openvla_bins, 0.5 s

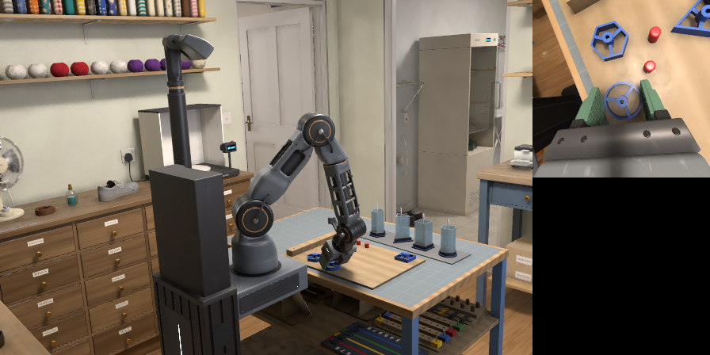R 220 282 1720, -24 63 74, 89 -15 42, 56. Base. Camera 695, -6 -97 -22

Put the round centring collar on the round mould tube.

164 85 124 130 161 135 137 128 128 128
